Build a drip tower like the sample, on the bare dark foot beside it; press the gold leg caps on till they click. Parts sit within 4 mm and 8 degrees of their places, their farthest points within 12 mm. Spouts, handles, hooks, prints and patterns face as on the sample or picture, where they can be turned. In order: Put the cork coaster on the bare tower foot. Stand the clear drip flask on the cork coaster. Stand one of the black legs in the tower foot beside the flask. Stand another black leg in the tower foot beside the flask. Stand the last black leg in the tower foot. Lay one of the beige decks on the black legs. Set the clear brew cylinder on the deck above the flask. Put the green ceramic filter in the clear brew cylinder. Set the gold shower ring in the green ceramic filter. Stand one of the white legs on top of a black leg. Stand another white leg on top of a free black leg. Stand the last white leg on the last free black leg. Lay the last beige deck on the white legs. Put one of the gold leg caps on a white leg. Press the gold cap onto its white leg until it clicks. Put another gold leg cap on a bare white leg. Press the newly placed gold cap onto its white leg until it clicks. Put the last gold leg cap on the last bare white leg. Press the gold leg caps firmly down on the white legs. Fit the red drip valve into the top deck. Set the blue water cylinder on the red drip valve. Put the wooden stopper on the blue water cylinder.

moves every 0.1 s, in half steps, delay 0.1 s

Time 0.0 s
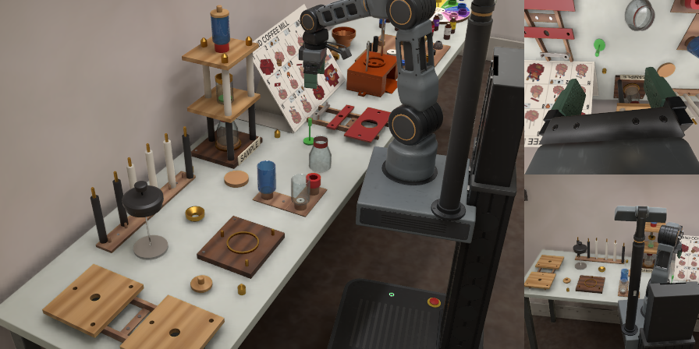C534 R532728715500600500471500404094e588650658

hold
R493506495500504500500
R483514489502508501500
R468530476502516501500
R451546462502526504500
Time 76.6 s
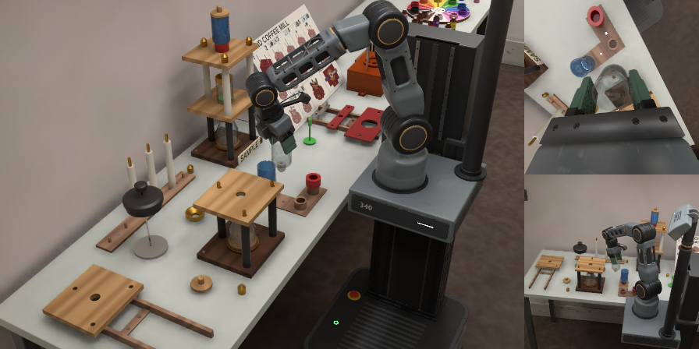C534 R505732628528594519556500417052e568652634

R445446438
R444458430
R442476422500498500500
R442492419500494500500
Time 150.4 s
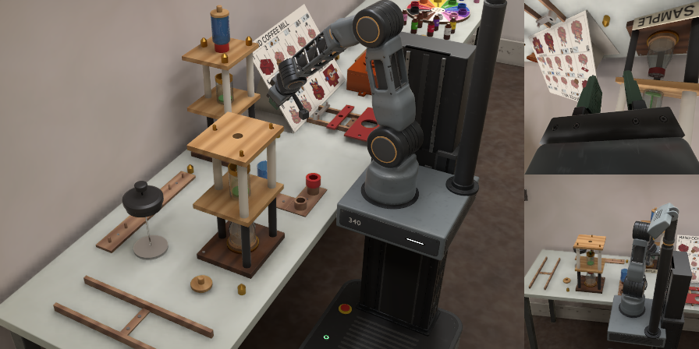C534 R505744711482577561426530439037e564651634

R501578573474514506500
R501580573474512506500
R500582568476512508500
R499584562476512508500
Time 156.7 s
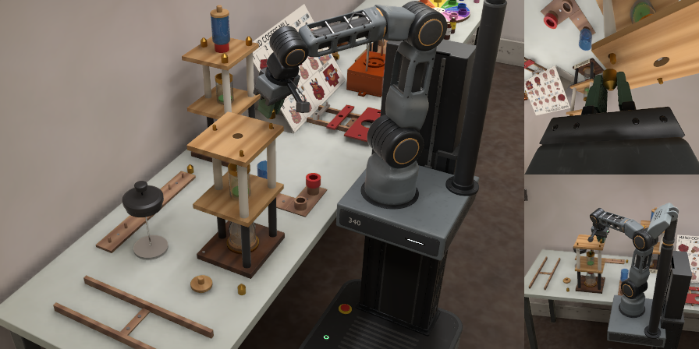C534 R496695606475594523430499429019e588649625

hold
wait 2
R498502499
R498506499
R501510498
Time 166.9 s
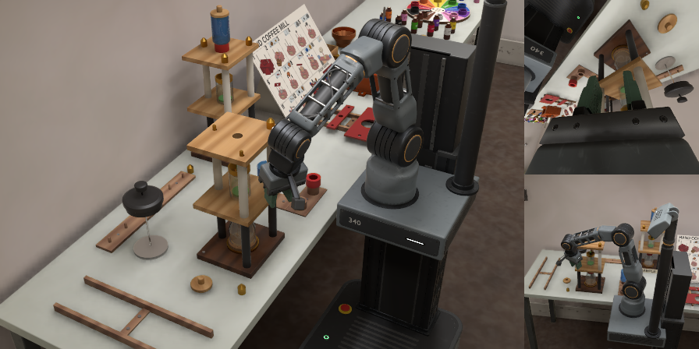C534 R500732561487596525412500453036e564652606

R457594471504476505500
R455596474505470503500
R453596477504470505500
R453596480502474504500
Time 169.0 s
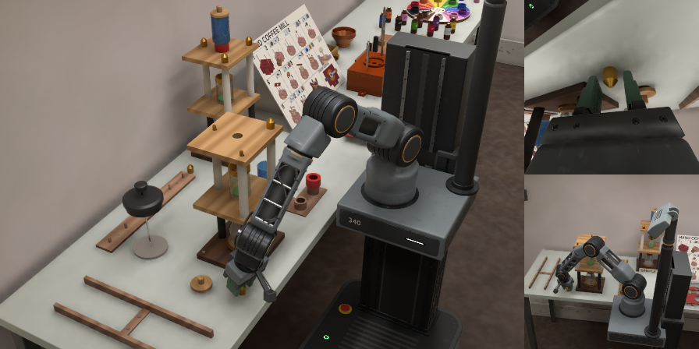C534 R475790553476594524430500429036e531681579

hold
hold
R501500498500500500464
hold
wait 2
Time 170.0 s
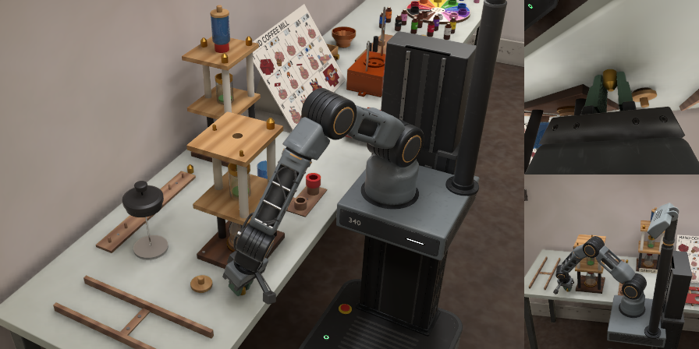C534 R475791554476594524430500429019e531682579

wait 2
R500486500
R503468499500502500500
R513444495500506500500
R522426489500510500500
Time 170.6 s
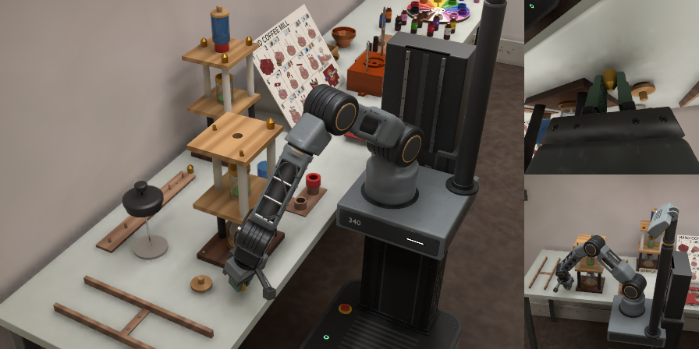C534 R476787553476594524429500430019e532680580

R528412488500512500500
R530408489500510500500
R531406490501510498500
R531404490501510498500
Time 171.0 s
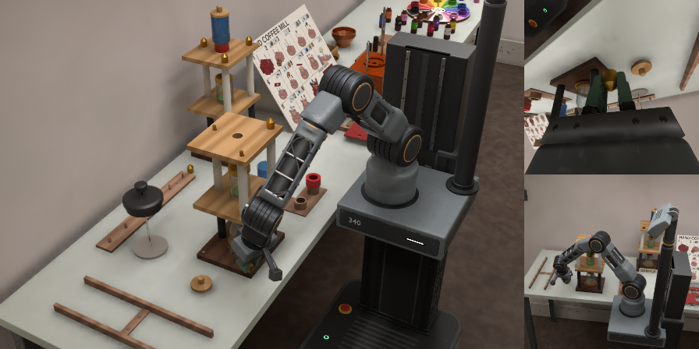C534 R482767551478594526423499436019e541670584

R528404490
R528404495500504500500
R527404496500502500500
R524402500
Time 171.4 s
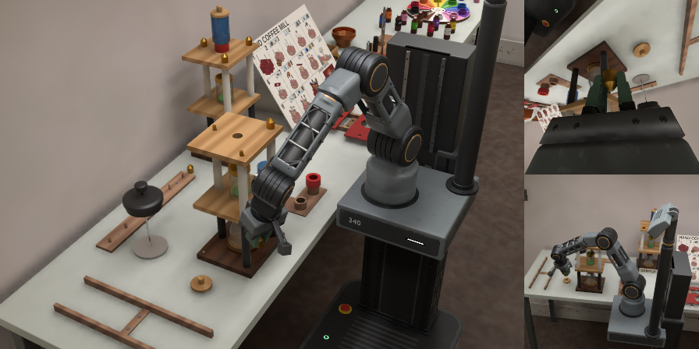C534 R488745549479594526421499439019e550662590

R522402503500496500500
R519404508500494500500
R513404513503492499500
R505404521503488499500
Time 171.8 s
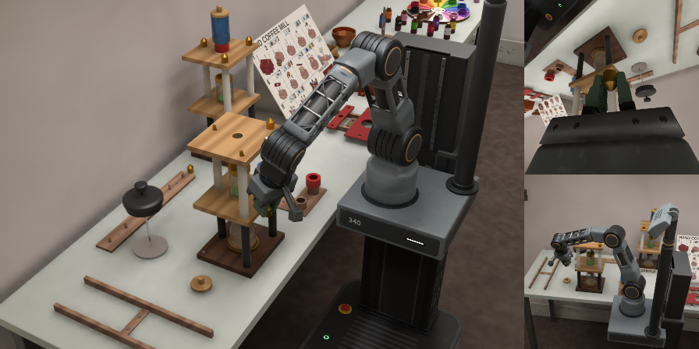C534 R493724550478594526423499436019e558656598

R496408531500486500500
R485412540500486500500
R471422550500484500500
R459436557502482501500
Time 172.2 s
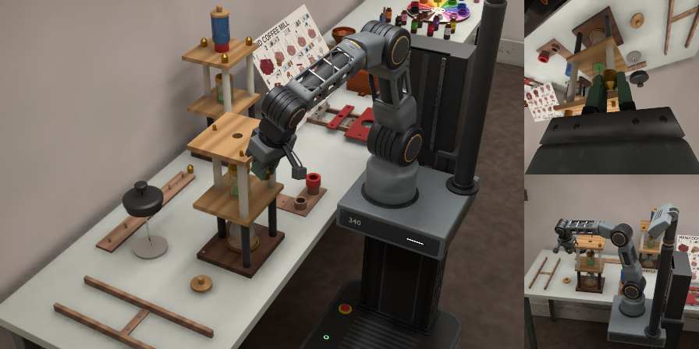C534 R491703558475594523430500428019e563652605

R450456563502484501500
R446474562500486500500
R457494546
R473506525
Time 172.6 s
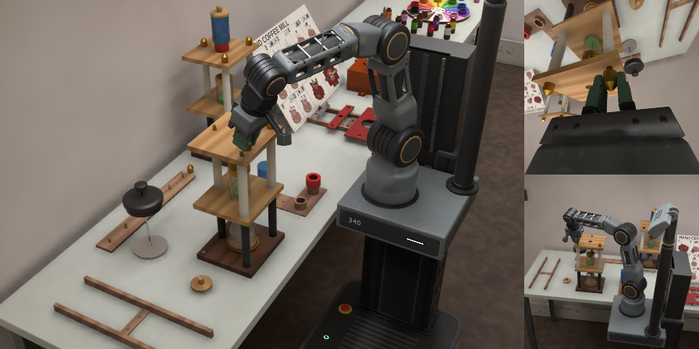C534 R480695571473594520439499421019e564651610

R489508509502500501500
hold
hold
hold
R499502497
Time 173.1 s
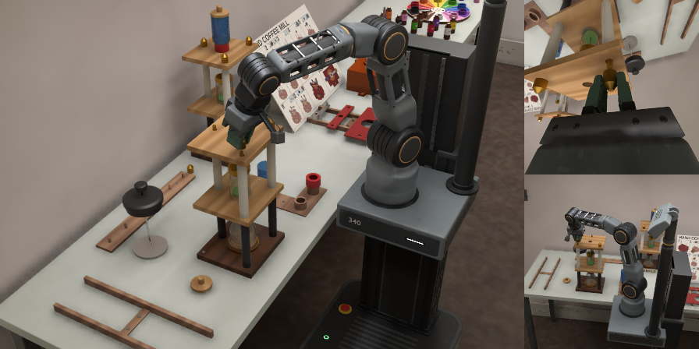C534 R478696573472594521439500420019e563651610

R499504497
R500508500
R500512500
R500512500
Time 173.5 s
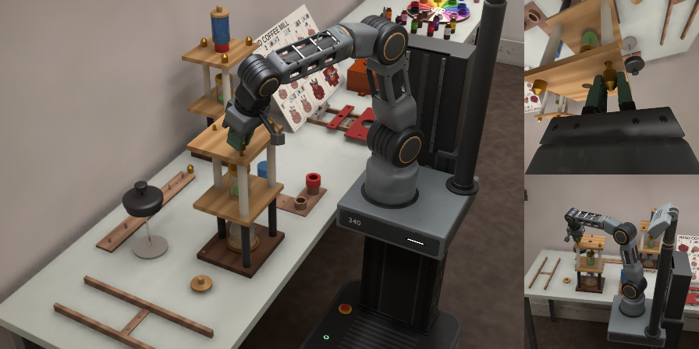C534 R478697573472594521439500420019e562651610

R500510500
R500506500
hold
hold
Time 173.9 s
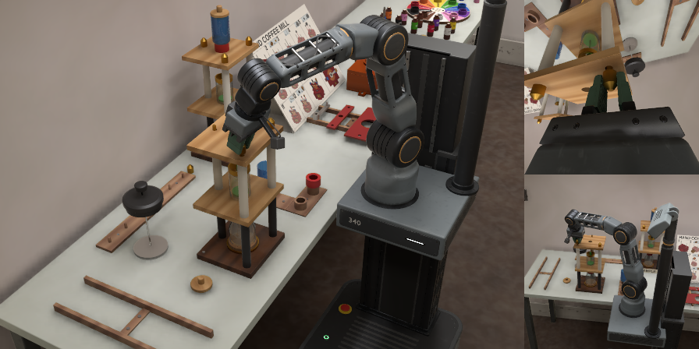C534 R478699573472594521439500420019e562651610

hold
R500508500
R500514500
R500510500
R500504500500500500510
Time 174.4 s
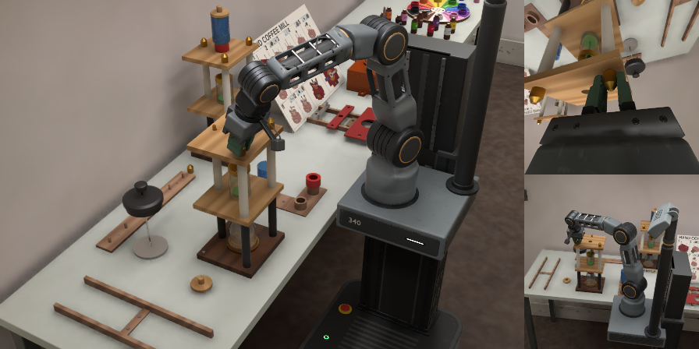C534 R478701573472594521439500421019e562652610

hold
hold
hold
R500500500
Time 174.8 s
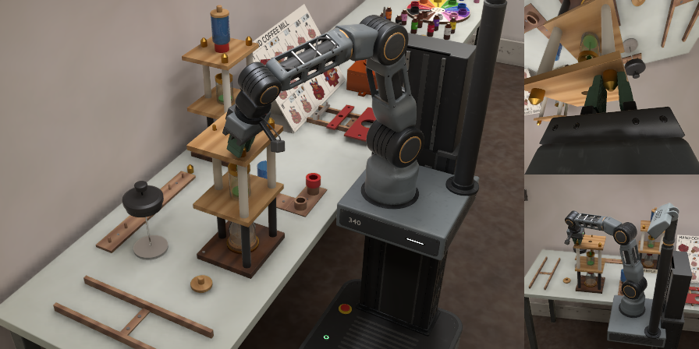C534 R478701573472594521439500421026e562651610

hold
R501496498
R505484496
R509472494500500500471
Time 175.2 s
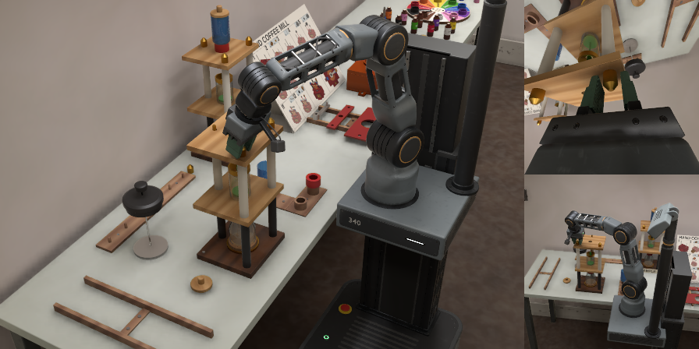C534 R478701573472594521439500421029e562652610

R509472494498500499500
R506478495498500496500
R505490496492500487500
R501500498486500481500
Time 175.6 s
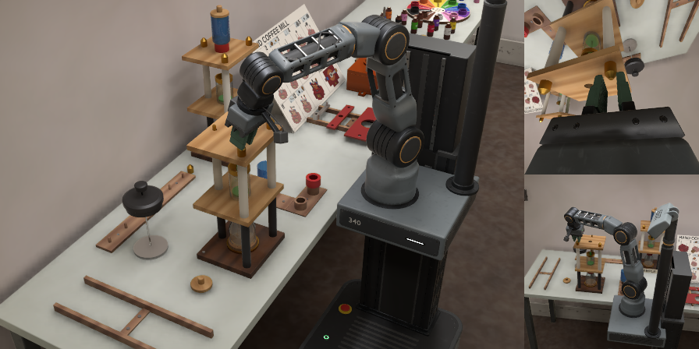C534 R480695571475595519439500420014e563651610

R500502500487500484500
R500502500491500489500
R500504500495500494500
R500506500
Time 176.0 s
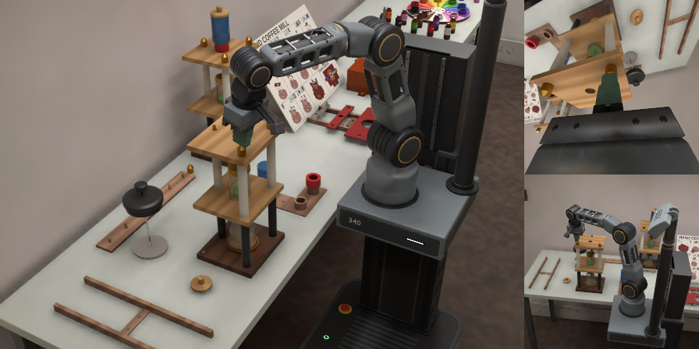C534 R480695571485598511439499421000e560652610

R500510500
R500514500
R499520502
R499526502501500498500
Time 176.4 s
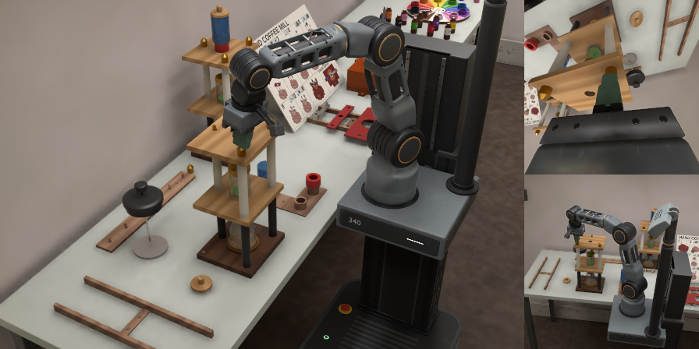C534 R480697571485598510439499421000e560652610

R498532499
R497536498
R497538501
R497542501
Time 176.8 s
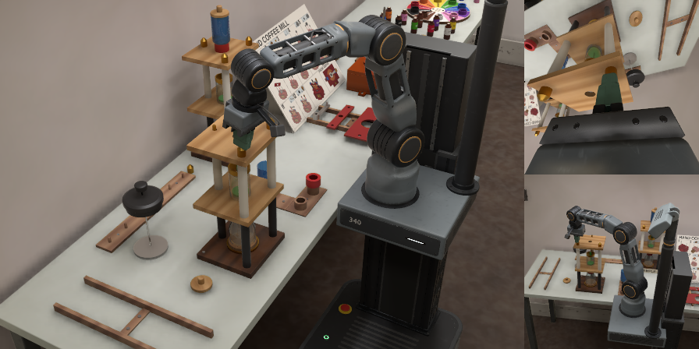C534 R480697571484598509439498420000e561652610

R496544499
R496548499
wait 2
R498526499
R500504500
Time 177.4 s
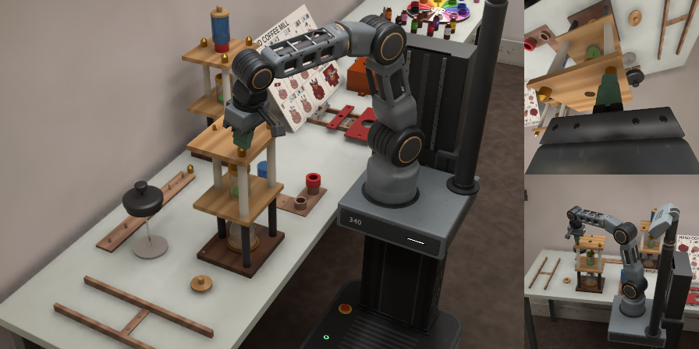C534 R480697572483598509439497420000e561652610

R499488502
R498474511501502498500
R487468533500506500500
R475474558502510501500
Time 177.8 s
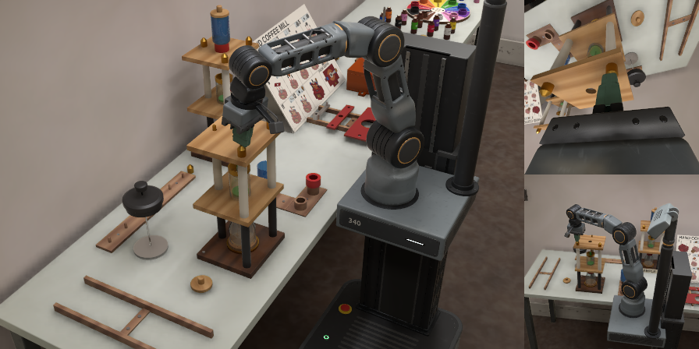C534 R480694572486598511439500421000e560652610

R465482580504512501500
R458490593504514501500
R453500597503516502500
R453506597503516502536
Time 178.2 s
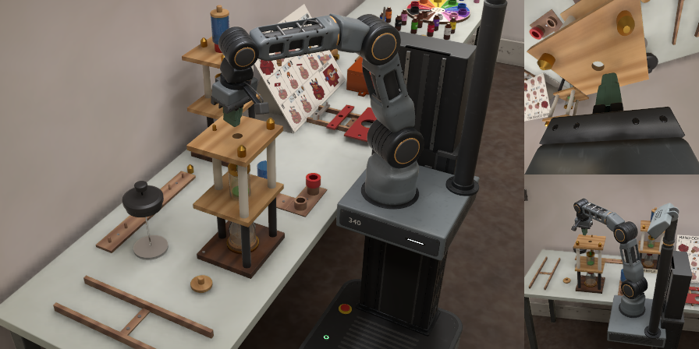C534 R475690586487598513433501426000e558652613

R453512594505518503500
R451520593505518503500
R451530590504518501500
R450538587504520501500
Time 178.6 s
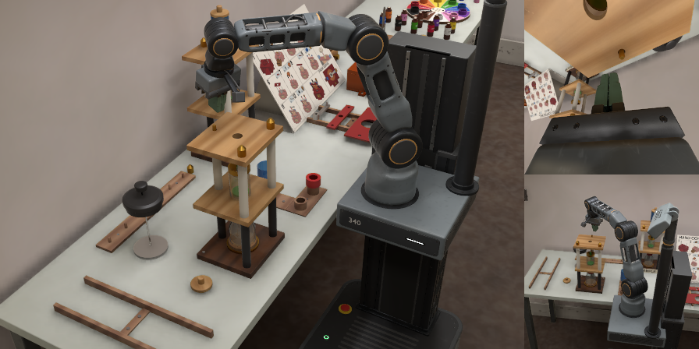C534 R463693610487598518423502436005e552654616

R450544584505522503500
R453552579505522503500
R455560576503522502500
R456568572503524502500
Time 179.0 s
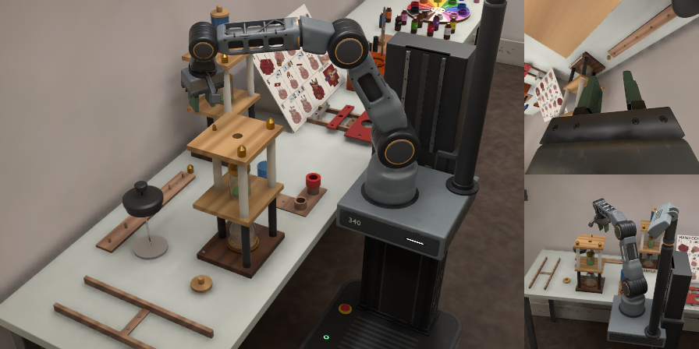C534 R453702629490597523414503450036e542658620

R459574567505524503500
R463580562505526503500
R468582558503528502500
R471586557503528502500
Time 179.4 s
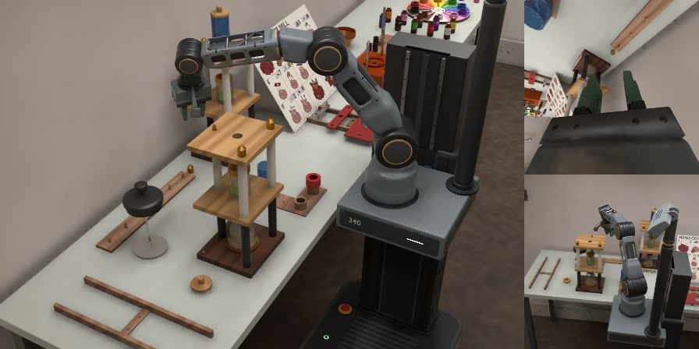C534 R444718645493596527406502467036e532665625

R472588556503528502500
R476590554503530502500
R480590554505530503500
R483590554505530503500
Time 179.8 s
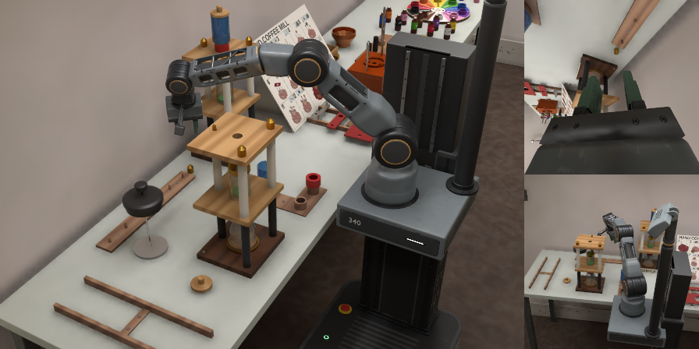C534 R438738658499595530401502489036e521675630

R484588555503532502500
R486588556503532502500
R489588558504530501500
R490588561504524501500
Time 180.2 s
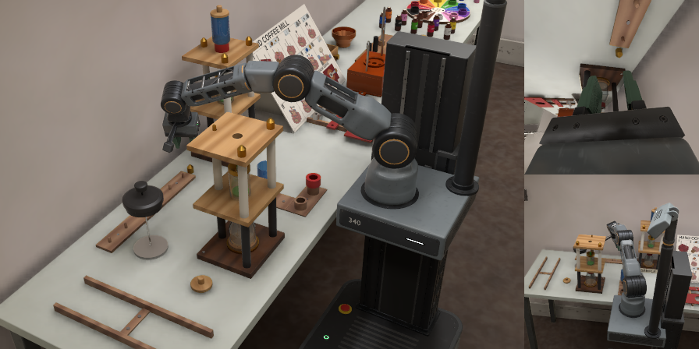C534 R434758670505595532401500514036e512689636

R492586562502514501500
R494580559
R497562544
R498540528
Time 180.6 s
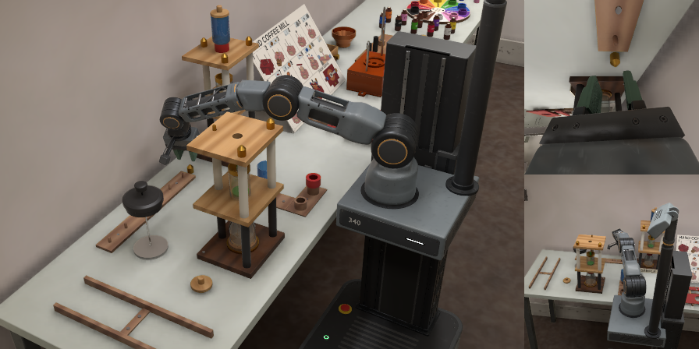C534 R433777684509594533403500526036e507707643

R500518514
hold
R500500500
hold
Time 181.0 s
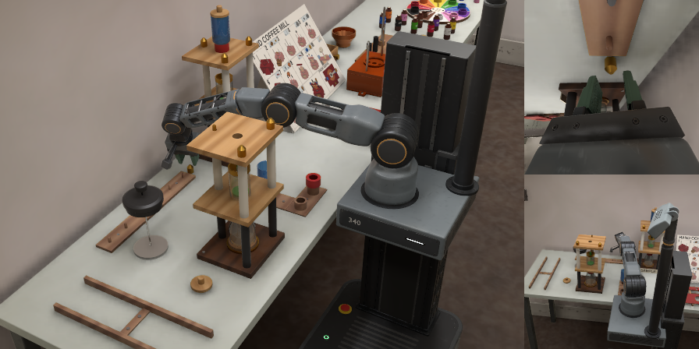C534 R433783688508594533403500525036e506712645

R500502500
R501510503
R502522508
R502532511500502500500
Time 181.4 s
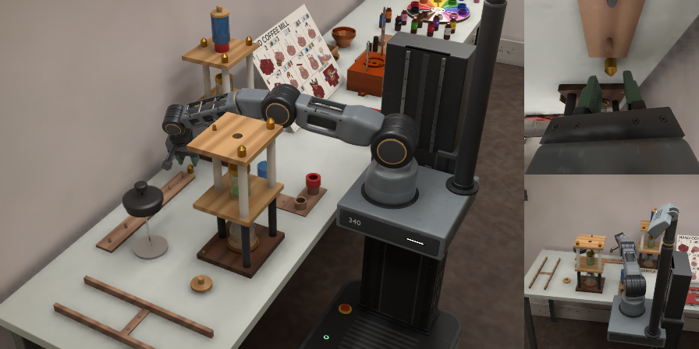C534 R433784688508594533403500525036e506713645

R502534511
R502528508
R503518507
R502508504
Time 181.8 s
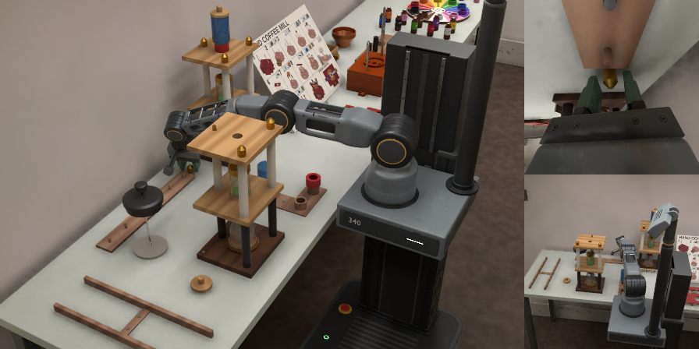C534 R433791690509594533404500526036e505718647

hold
R500500500
R500500500500500500464
hold
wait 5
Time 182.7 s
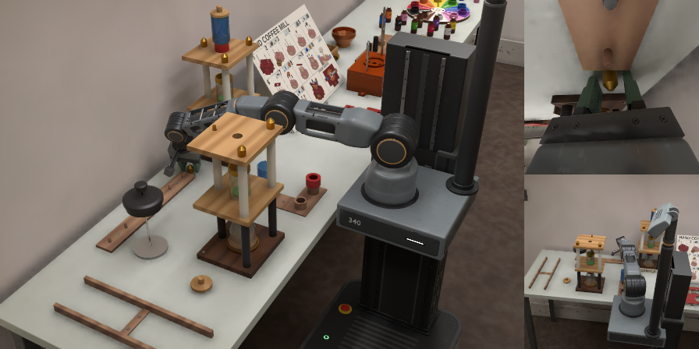C534 R434791691509594533403500526036e505719647

hold
hold
hold
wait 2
R501482498
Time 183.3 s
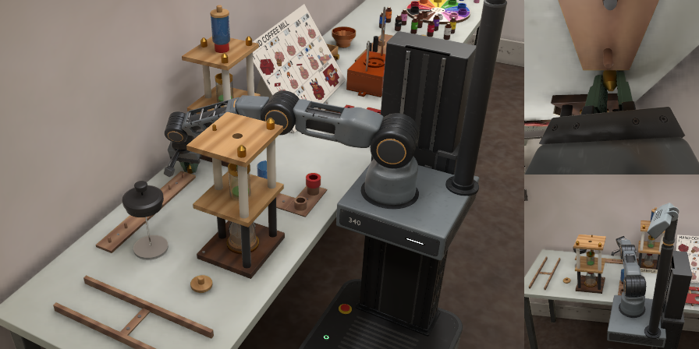C534 R434791691509594533403500526019e505719647

R502462494
R505440475
R512426455
R517418439
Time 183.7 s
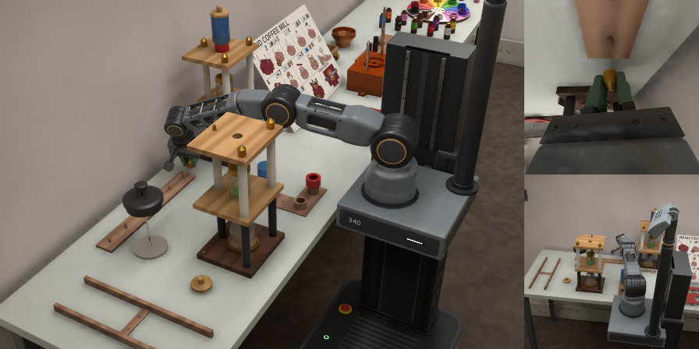C534 R434784688508594533403500526019e506711646

R518418435500498500500
R516416431500494500500
R516416434498490499500
R515416435499488497500
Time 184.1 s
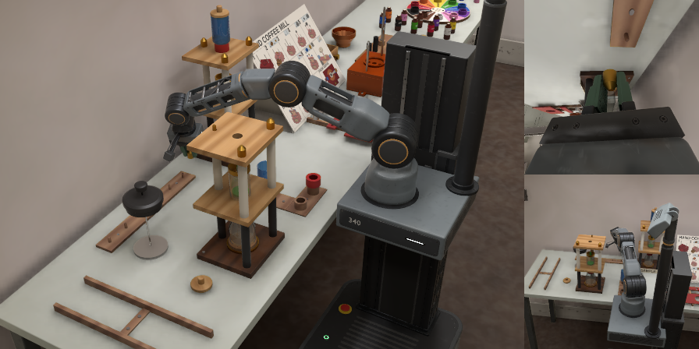C534 R437765674507594533403499524019e512691638

R515416435499488497500
R515414435500486500500
R516414438500484500500
R515414440500484500500
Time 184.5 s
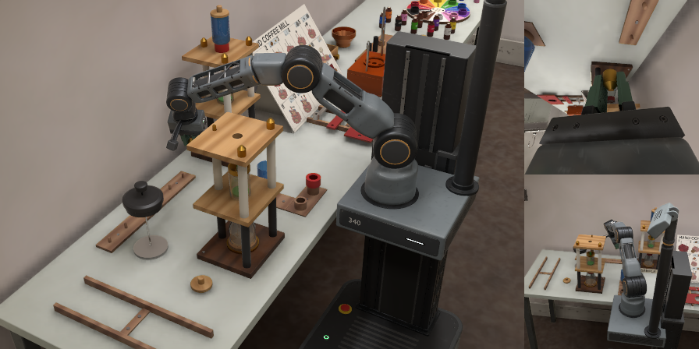C534 R441747660504594534401499514019e520677630

R513412439498484499500
R515414440498482499500
R517414439500480500500
R520416439500478500500
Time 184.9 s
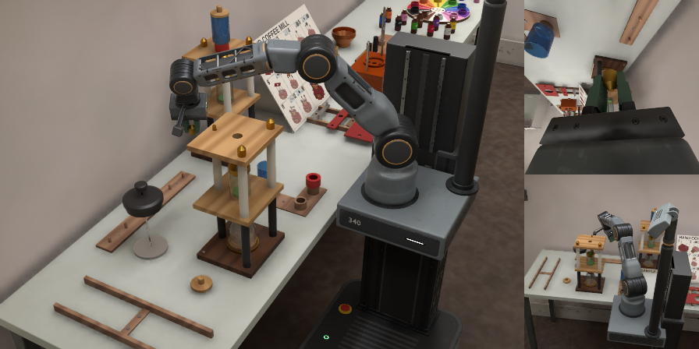C534 R444727646500594534400499501019e528668624

R522416435500476500500
R525422432500474500500
R527426429500474500500
R532434425501474498500
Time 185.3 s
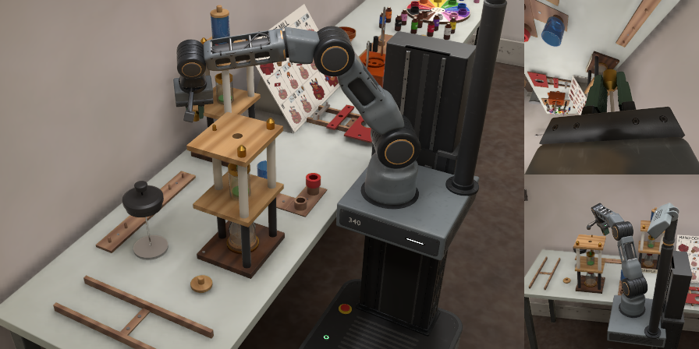C534 R448709632493594533402499482019e537661619

R537444421501472498500
R543458416498470499500
R545474417498472499500
R534492436500478500500
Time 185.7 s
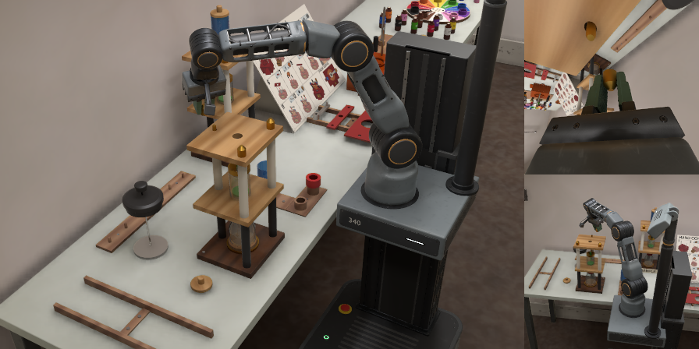C534 R457696614486594532408500461019e546656615

R521506459500484500500
R510508482
hold
hold
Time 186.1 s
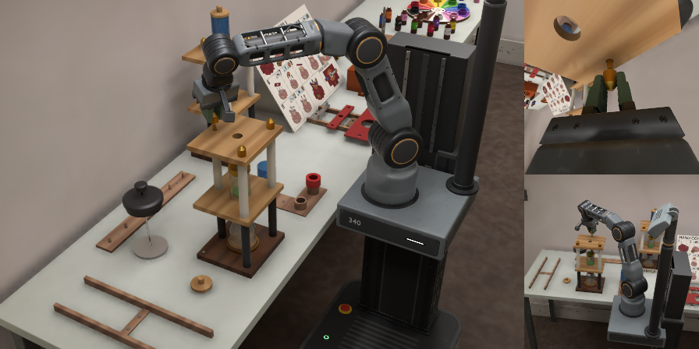C534 R462696603482594530414500450019e552654613

R498500499
hold
R498502499
R498504499
